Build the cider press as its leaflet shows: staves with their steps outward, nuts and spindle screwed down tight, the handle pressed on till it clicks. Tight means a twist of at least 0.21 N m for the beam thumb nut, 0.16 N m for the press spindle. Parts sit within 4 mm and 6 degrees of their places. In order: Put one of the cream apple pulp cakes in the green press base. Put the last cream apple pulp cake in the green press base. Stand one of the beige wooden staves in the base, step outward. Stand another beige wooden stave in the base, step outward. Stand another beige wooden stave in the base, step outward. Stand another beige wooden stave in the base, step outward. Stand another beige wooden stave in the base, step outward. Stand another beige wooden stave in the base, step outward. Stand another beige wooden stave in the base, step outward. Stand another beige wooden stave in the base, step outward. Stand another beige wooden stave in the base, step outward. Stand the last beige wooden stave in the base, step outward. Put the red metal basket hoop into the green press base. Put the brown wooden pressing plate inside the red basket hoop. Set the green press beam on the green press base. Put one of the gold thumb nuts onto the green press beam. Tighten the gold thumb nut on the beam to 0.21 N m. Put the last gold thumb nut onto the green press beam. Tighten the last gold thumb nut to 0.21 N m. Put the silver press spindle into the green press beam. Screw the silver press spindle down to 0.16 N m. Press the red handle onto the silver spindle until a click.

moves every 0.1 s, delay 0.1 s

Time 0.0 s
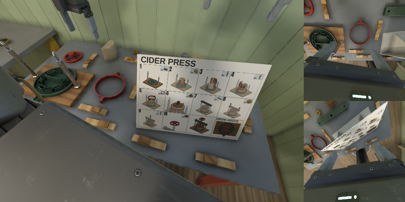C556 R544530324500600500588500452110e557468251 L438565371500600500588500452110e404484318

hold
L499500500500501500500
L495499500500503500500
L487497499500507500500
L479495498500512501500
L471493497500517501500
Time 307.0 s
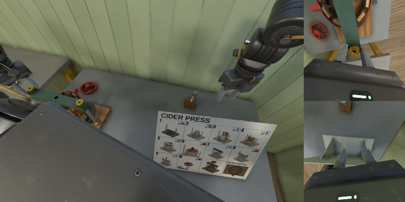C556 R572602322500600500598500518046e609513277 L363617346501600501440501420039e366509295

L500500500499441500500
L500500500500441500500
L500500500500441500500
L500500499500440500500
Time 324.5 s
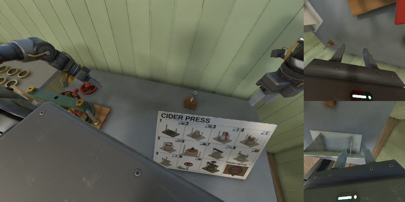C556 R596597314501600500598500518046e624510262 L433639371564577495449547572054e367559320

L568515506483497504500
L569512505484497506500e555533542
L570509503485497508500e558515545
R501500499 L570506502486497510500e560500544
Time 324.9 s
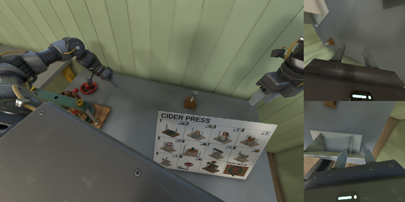C556 R597597314501600499598499518046e624510262 L459645374562576481444560557054e386579335

L568504500488497512500e561492541
R500500500 L567502499489497513500e565486538
L567499497491497514500e568482534
L567496495493496516500e572479529
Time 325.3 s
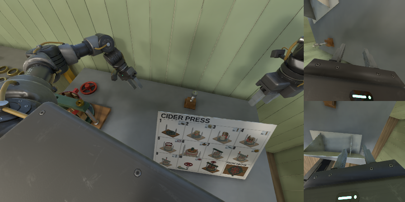C556 R597597314501600499598500518046e624510262 L485647374552580469434560544054e409578350

L567494492495495517500e576479524
L566493491497495518500e581476517
L566491489499495518500e584471510
L565488488502494518500e584466503
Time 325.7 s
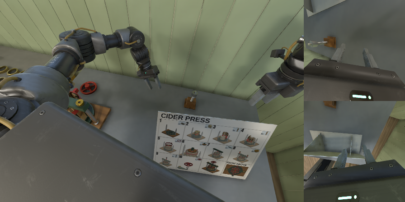C556 R596597314501600499598500518046e624510262 L514645371533587465418545534054e446567361

L564485488506493518500e584466494
L563482489509493517500e586465486
L563479491512493515500e585464476
L562477491515493514500e585464466
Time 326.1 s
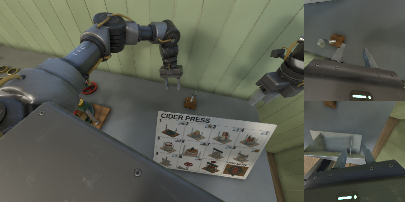C556 R596597314501600499598500518046e624510262 L535640367517595472408526530054e471557358

L563476490519496512500e583468458
L559477489520498510500e578477450
L539484491514500506500
L517493495
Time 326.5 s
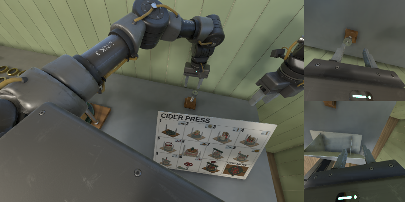C556 R596597314500600499598500518046e624510262 L558632363503600495404504527054e502545343

hold
hold
hold
hold
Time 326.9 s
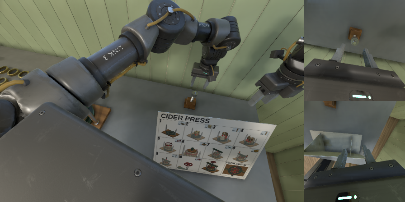C556 R597598314501600499598500518046e624510262 L563631362500600500404500527054e508545339

hold
R501500498 L501500499
R501500499
L500500499
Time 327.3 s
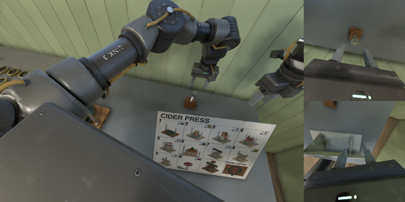C556 R596598314500600500598500518046e624510262 L563631362500600500404500527054e507545339

hold
R500499499
hold
L499507500500500501500
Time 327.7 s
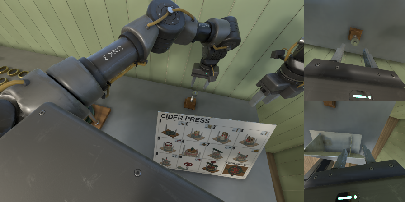C556 R597598313500600500598500518046e624510262 L563631362500600500404500527054e508545339

L498523500
L498535500
L499538500
L500531500
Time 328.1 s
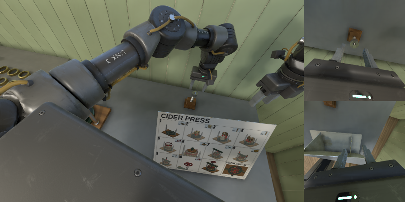C556 R597598313500600500598500518046e625510262 L562638362499600500404500527054e509550338

L500524499
L499515500
hold
L500502500
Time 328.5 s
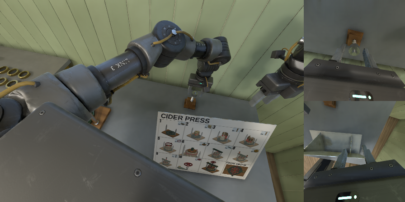C556 R597598313500600500598500518046e624510262 L562648362499600500404500527054e510557337

hold
L500500500
L500500500500500500460
R500500500 L500500500500500500460
L500500500500500500460
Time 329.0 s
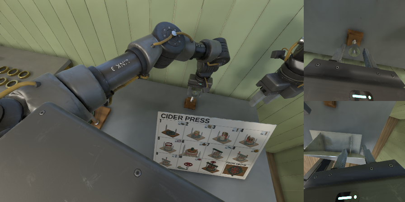C556 R597598313500600499598500518046e624510262 L562648362500600500404500527052e510557337

L500499500500500500460
L500499500500500500468
hold
hold
hold
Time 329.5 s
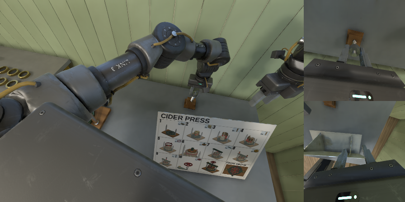C556 R597598313500600499598500518046e624510262 L562648362500600500404500527031e510557337

hold
hold
L499499501
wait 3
L499488500
L499478500
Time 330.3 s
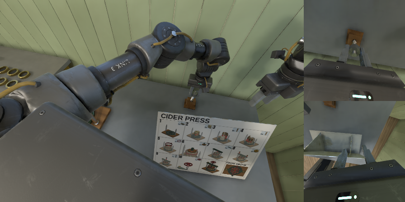C556 R597598313500600499598500518046e624510261 L562648362499600500404500527031e510557337

L500468500
L497468499499499500500
L487467498497491501500
L473471496493481501500e470474521
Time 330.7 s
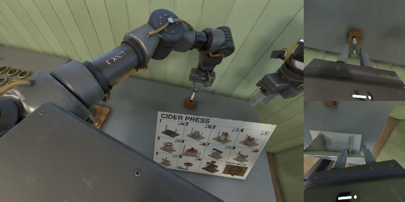C556 R597598313500600499598500518046e624510262 L561637362500600499404500526031e508550339

L458482495489471501500e453478531
L447494494486466501500e441489535
L441502493485463501500e434499534
L439503493485463502500e427507532
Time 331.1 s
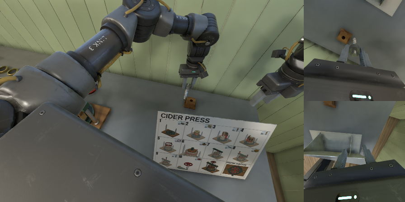C556 R597597313500600499598500518046e624510261 L543631360502599484401499483031e486542352

L438502493485463501500e420511527
L438500493485463501500
L437498493485462501500
L436496493486462501500
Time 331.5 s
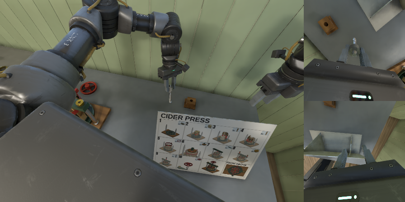C556 R597597313500600499598500518046e624510261 L523632358511595471417492445031e463546360

L434495492486461501500
L434494492487461501500
L434493491488462502500
L434491491489462502500
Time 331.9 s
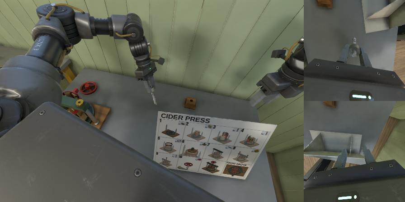C556 R597597313500600499598500518046e625510261 L499630356527590465454480413031e428552360

L435488491489463502500
L435485491490463502500
L435482491491464503500
L436480491492464504500
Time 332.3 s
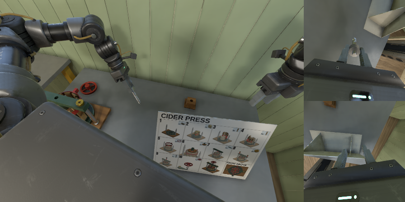C556 R597597313500600499598500518046e625510261 L474625353541586470501467406031e395554347

L437478491493465504500
L438476491494465505500
L437473491494465507500
L438470491494464509500
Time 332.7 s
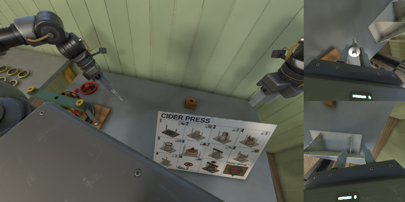C556 R597597313500600499598500518046e625510261 L450617349547587484545461420031e371552325

L439468491494464510500
L443467492495465511500e480493457
L452471494496471510500e486482466
L463477495497477509500e493473476
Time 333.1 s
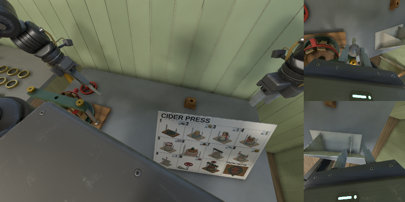C556 R597597313500600499598500518046e625510261 L427605346539592498581465453031e359550305

L471480497497482508500e495469481
L471479496497481509500e497466481
L462475491496476512500e500455475
L454468486496471515500e504443469
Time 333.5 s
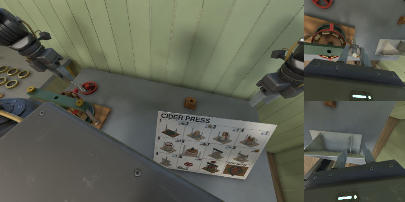C556 R597597313500600499598500518046e625510261 L414597345528596504594474478031e357539296

L452469480494470517500e511433469
L456477478493472517500e518434476
L469496484494479513500e517452487
L482512491496487508500e512474497
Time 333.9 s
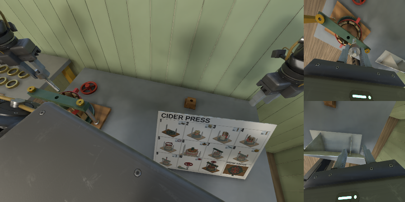C555 R597597313501600500598500518046e625510262 L397588338505600502599495516031e360516286

L493514497498494504500e505491502
L497507499e502497501
hold
hold
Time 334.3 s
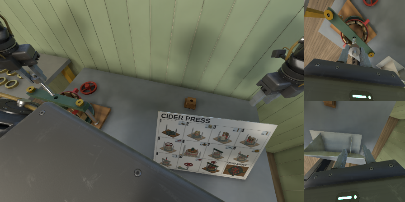C556 R597597313501600499598500518046e625510261 L394592336500600500597500524031e363509285

hold
hold
hold
L500500500
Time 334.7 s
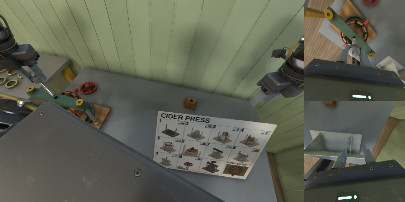C556 R597597313500600499598500518046e624510261 L394591336500600500597500524031e363509285

L500500500
hold
hold
hold
L500503499e500498499
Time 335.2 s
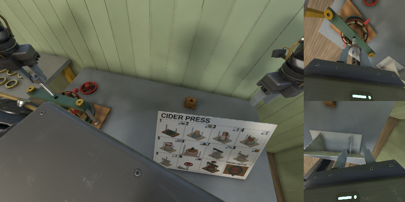C556 R597597313500600499598500518046e624510261 L394592337500600500597500524031e363510285

L500506499501500499500e501497498
L500507499e502495497
L500505499e503494498
L500506499e504494501
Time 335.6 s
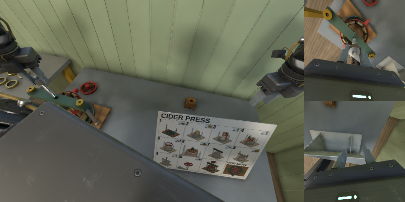C556 R597597313501600499598500518046e625510261 L394594336501600501597499524031e363509285

L500507499e503495502
Le502497502
L500501500
hold
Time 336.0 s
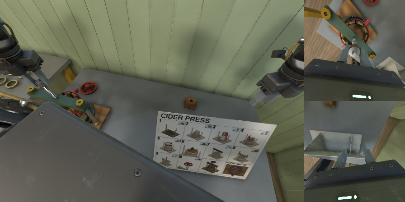C556 R597598313500600500598500518046e624510262 L393597336501600501597499524031e364507285

hold
L500501500500522500500
L500501500500544500500
L499501500501559500500
L499501500501560500500
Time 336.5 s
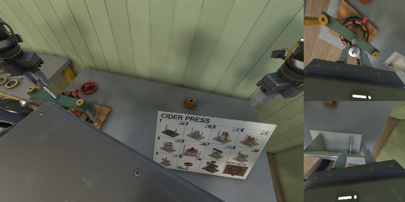C556 R597597313500600500598500518046e624510262 L394597336501600501600499499031e364507285

L499501500500560500500
L500501500500560500500
L500501500500560500500
L500500501500561500500
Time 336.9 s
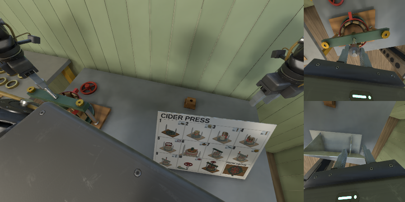C556 R597597313500600499598500518046e624510262 L393597336501600500562499422031e365507286

L500500501500560499500
L500500500500560499500
L500500500500560499500
L500500500500560499500
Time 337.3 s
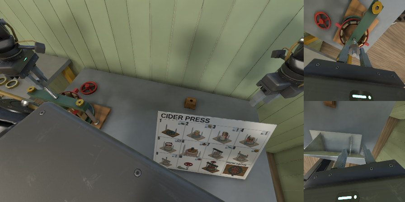C556 R597597313500600499598500518046e624510262 L393597336501600499488499401031e365506286

L500500500500560499500
L500500500500561499500
L500500500500561499500
L500500500500560499500
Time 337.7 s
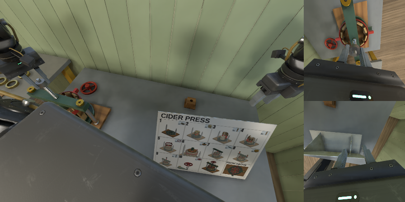C556 R597597313500600499598500518046e624510262 L394597336500600499421499439031e366505287

L500500500500560500500
L500500500500560500500
L500500500499561500500
L500500500499561500500
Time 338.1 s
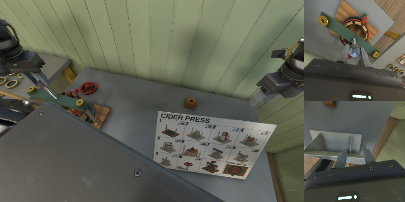C556 R597597313500600499598500518046e624510262 L394597336499600499400499503031e366505287

L500500500500560500500
L500500500500560500500
L500500500500561500500
L500500500500560500500
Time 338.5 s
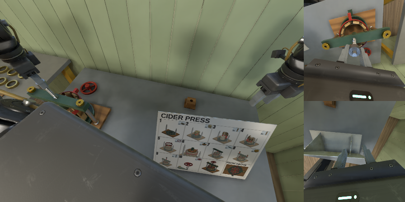C556 R597597313500600499598500518046e624510261 L394598336499600500432499574031e366504287

L500500500500560500500
L500500500500560500500
L500500500500561500500
L500500500500557500500
